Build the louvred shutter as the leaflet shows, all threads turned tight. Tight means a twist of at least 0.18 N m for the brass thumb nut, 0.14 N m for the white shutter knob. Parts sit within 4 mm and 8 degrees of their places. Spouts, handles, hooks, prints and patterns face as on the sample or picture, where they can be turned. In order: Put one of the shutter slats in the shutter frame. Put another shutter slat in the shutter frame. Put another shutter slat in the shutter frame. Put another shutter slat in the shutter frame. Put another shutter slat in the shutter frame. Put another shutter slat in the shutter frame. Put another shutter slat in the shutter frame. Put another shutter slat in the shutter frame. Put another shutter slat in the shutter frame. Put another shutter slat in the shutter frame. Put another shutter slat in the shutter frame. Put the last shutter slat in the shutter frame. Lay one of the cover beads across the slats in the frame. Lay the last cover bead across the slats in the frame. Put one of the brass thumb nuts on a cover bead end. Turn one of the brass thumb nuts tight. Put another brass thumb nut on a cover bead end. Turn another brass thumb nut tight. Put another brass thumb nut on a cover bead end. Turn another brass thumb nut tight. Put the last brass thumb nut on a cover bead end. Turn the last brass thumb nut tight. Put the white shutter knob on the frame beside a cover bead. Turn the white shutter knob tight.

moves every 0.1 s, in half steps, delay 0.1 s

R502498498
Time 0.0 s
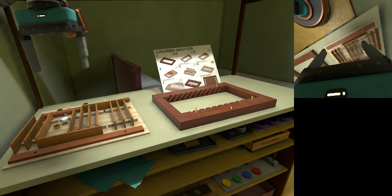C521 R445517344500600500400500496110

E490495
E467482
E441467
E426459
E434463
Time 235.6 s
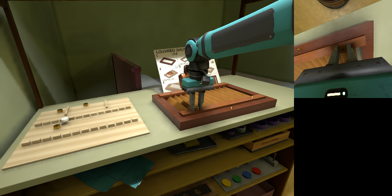C521 R545575392500600500401500487024

R500498498500648500500
R501498498500648500500
R501498497500646500500
R502498499500646500500
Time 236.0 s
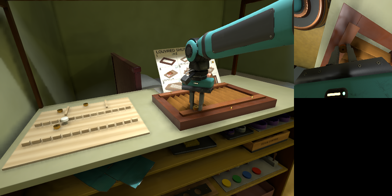C521 R545575392499600500422500563024

R501498498498646499500
R501498498498648499500
R501498498498648499500
R502498498500648500500
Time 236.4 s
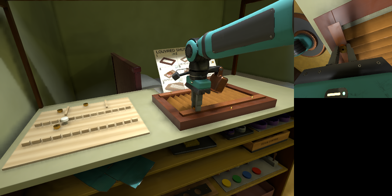C521 R545575392500600500492500600024

R502498498500646500500
R501498497500632500500
R501498497500558500500
R500498497499470498511
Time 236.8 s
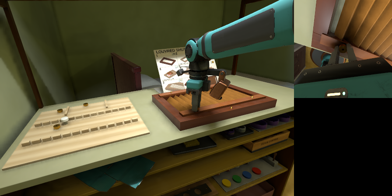C521 R545575392500600500566500575024

R500498497499398499500
R500498497500364500500
R502498499500356500500
R501498497500354500500
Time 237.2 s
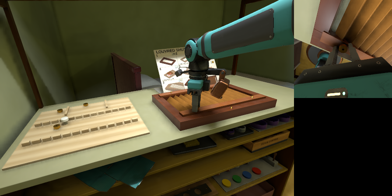C521 R545575392500600500541500591035

R502496498500354500500
R500498498500352500500
R500498498500352500500
R501498498500352500500
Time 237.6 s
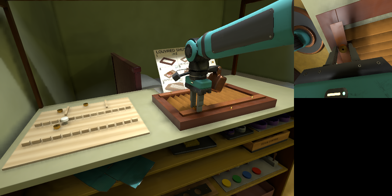C521 R545575392500600500463500593035

R501498498502354501500
R501498499501354501500
R501498497501354502500
R501498497500352500500
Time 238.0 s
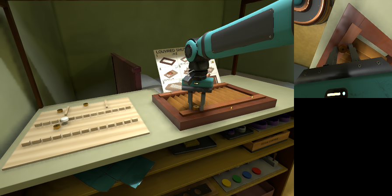C521 R545575392500600500407500537035

R500498498500352500500
R500498498500354500500
R500498498500354500500
R501496498500354500500
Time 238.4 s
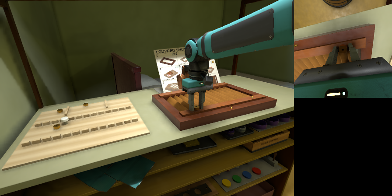C521 R545575392500600500409500458035

R501496498500352500500
R501496499500352500500
R502498499500354500500
R501498497500354500500
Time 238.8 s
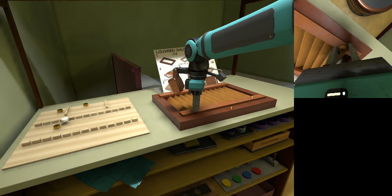C521 R545574392500600500468500405035

R500498498500354500500
R500498498500354500500
R500498500500354500500
R501498498500352500500
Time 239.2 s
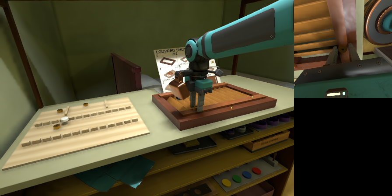C521 R545574392500600501546500411035

R501498498498352499500
R500498497499368498486
R500498500500444500500
R499498498500534500500
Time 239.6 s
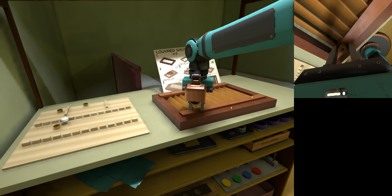C521 R545574392500600500596500471029

R500498498500606500500
R500498498500640500500
R499498498500650500495
R502498499500652500500
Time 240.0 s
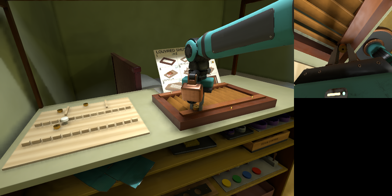C521 R545575392500600500582500443025

R501498499501652501500
R501498498502652501500
R501498498502652501500
R500498498500652500500
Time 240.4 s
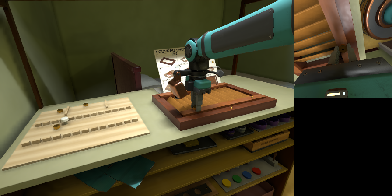C521 R545575392500600500513500401025

R502498498500652500500
R501498498500652500500
R501498497500650500500
R500498497500650500500
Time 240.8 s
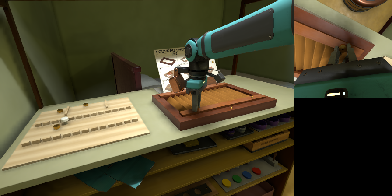C521 R545575392500600500435500424025

R500498497500652500500
R501498498500644500500
R500498498500606500500
R500498498500560500500
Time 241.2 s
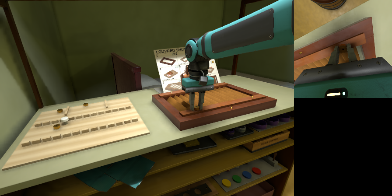C521 R545575392500600500400500497025

hold
hold
hold
hold
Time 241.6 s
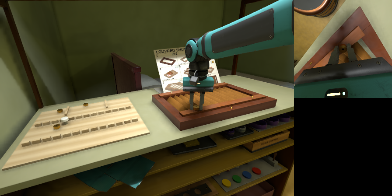C521 R545575392500600500403500523025

R499498496500518500490
R499498496500538500500
R499498496500554500500
R499498498500560500500
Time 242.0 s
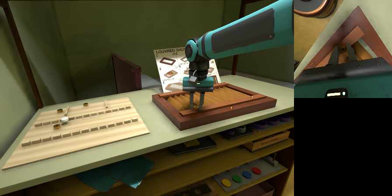C521 R545575392500600500404500529025

R501498497500562500500
R501498497500562500500
R501498497500562500500
R500498497500562500500
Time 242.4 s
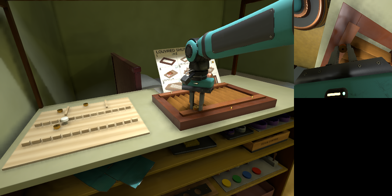C521 R546575392500600500419500559025

R500498497500562500500
R500498497500562500500
R500498497500560500500
R499498497500560500500
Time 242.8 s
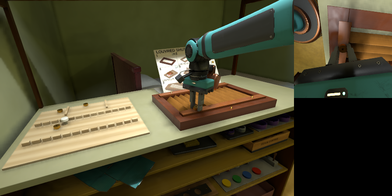C521 R546575392500600500444500583025

R499498497500562500500
R499498497500560500500
R501498498500496500500
hold
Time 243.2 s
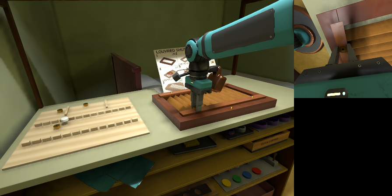C521 R545575392500600500474500597025

hold
hold
hold
R501498498500516500500
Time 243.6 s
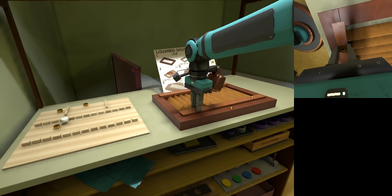C521 R545575392500600500465500594025

R501498498500530500500
R501498498500532500500
hold
hold
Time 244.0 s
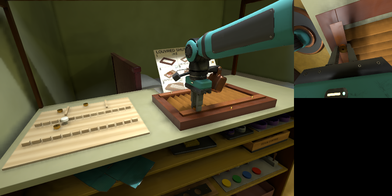C521 R545575392500600500475500597025

hold
hold
R500498498500510500500
R500498498500518500500
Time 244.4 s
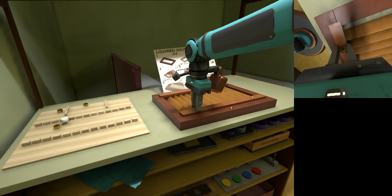C521 R545575392500600500478500598025

R500498498500518500500
hold
hold
hold
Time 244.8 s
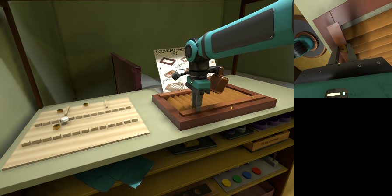C521 R545575392500600500486500599025

hold
R500498498500512500500
R500498498500522500500
R500498498500522500500
hold
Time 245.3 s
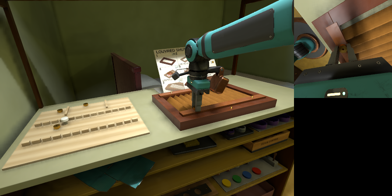C521 R545575392500600500493500600024

R500498498500506500500
hold
hold
hold
R502498498500514500500
